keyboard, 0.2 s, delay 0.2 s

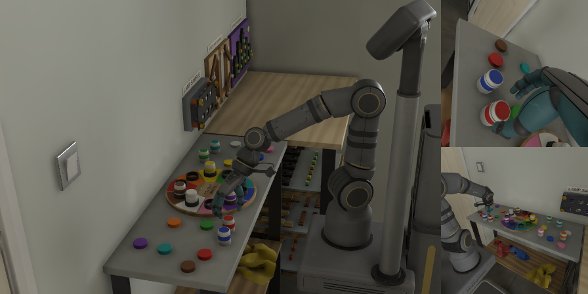R -6 884 1401, 0 100 0, -86 0 -51, 50, tips 13 8 104, 18 70 105, 4 71 105. Base. Camera 952, -2 44 90, 100 4 0

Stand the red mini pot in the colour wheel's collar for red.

> f10 w1
